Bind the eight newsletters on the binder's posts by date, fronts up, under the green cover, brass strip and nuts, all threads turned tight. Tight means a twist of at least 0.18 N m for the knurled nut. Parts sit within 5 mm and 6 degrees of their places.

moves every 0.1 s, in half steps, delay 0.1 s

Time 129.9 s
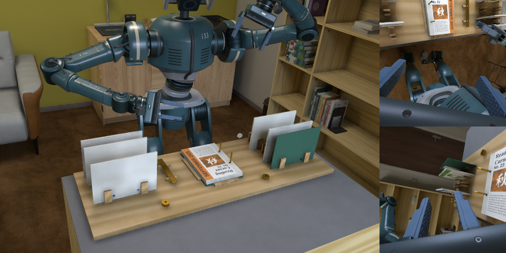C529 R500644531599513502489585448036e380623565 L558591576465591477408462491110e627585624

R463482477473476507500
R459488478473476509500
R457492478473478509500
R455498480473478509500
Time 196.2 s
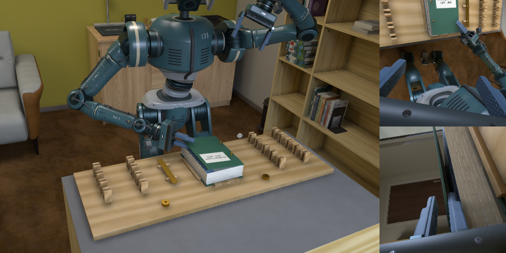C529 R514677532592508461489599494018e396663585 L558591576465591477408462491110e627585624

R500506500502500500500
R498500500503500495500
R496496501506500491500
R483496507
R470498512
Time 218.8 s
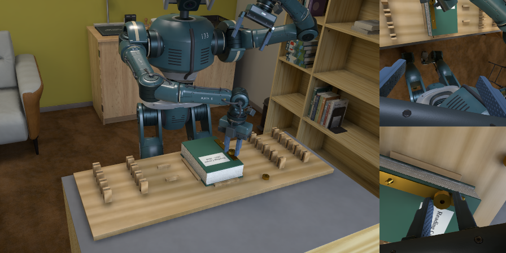C529 R547678521498600499594501465031e474621531 L558591576465591477408462491110e627585624

R500500500500390500500
R500500502500392500500
R500500502500390500500e500488498
R500500500500390500500
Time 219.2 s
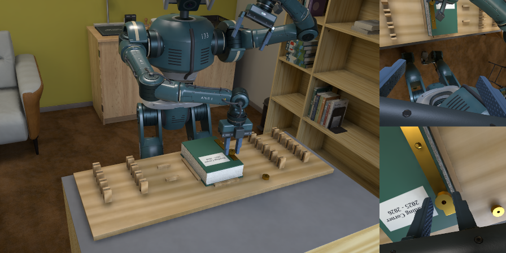C529 R547678521498600499589502546031e474620531 L558591576465591477408462491110e627585624

R500500500500392500500
R500500500500398500500
R500500500500436500500
R500500500500478500500
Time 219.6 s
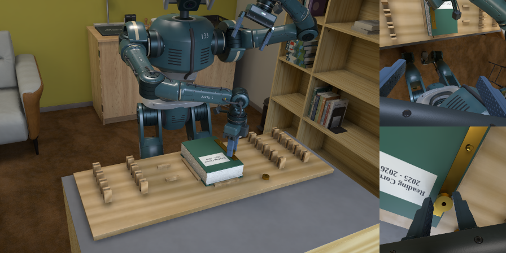C529 R547678521498600498533503594031e474619531 L558591576465591477408462491110e627585624

hold
R500500500500500500469
hold
hold
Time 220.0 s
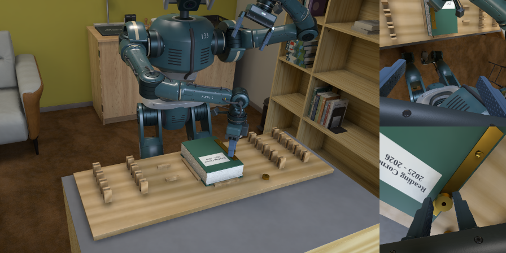C529 R547678521498600498528503596030e474619531 L558591576465591477408462491110e627585624

hold
R499500496500510500500
R499500496500548500500e496494499
R499500496500588500500
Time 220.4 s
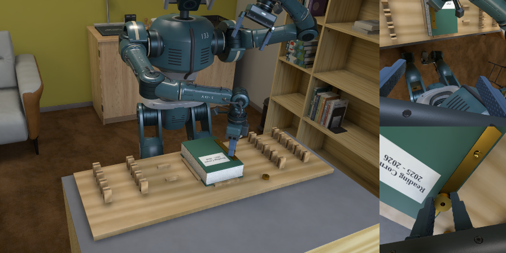C529 R548678521498600498535502594025e474619531 L558591576465591477408462491110e627585624

R499500496500606500500
R499500496500610500500
R499500496500610500500
R497500495498612500500
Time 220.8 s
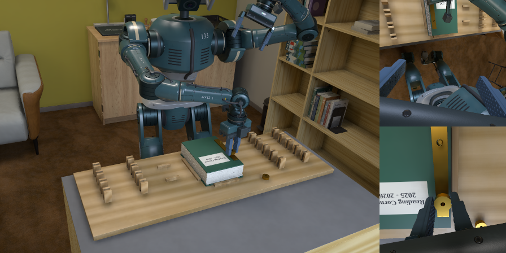C529 R548678521498600499591502542025e474621531 L558591576465591477408462491110e627585624

R497500495498612500500e498504500
R497500495498612500500
R497500495498612500500
R497500495498612500500
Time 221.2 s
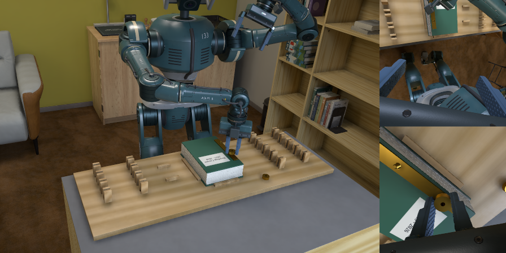C529 R548678521498600499592501461025e474622532 L558591576465591477408462491110e628585625

R497500495498612500500e498504500
R495500495498612500500
R495500495498612500500
R495500495498610502500
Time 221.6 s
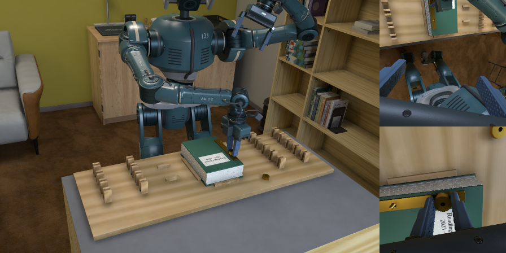C529 R548679521499600499533499406025e474624532 L558591576465591477408462491110e628585625

R495500495498610502500
R495500495500612502500e498508502
R495500495500612502500
R495500495500612502500
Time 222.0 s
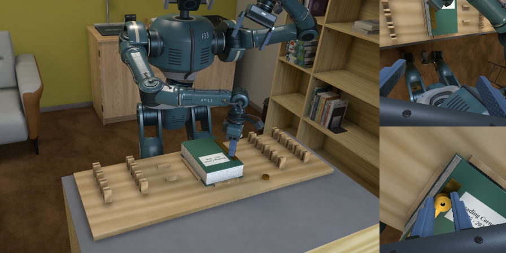C529 R548679521499600499453498412025e474627533 L558591576465591477408462491110e628585625

R495500495500610500500
R495500495498610500500e498510502
R495500497498612500500
R495500495500612500500
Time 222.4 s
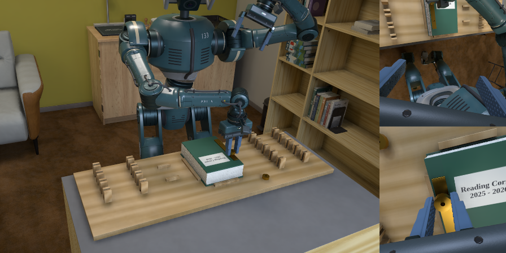C529 R548679521499600499403498475025e475630534 L558591576465591477408462491110e628585625

R495500495500612500500
R497500495498612502500e503510505
R497500495498610502500
R497500495500610500500
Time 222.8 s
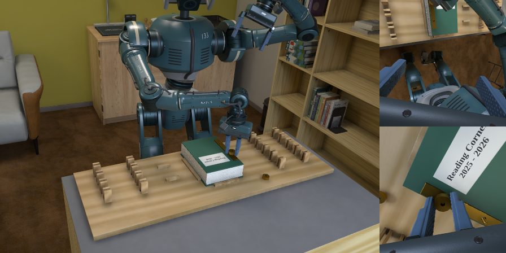C529 R548679521499600499411499546025e475632535 L558591576465591477408462491110e627585624

R497500495500612500500
R497500495500606500500
R497500495500566502500
R496500493498524502500
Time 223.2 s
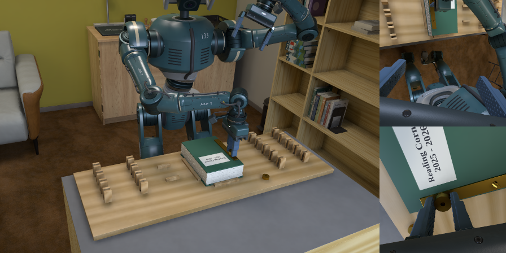C529 R548679521499600499478501597025e476637538 L558591576465591477408462491110e627585624

hold
hold
R496498493498502500510
R496498493498502500506
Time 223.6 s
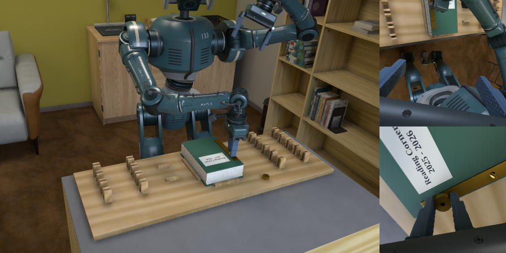C529 R548679521498600499482501598028e476637538 L558591576465591477408462491110e627585624

R499500496
hold
R502500500500492500500e499492496
R500500500500454500500e496488493
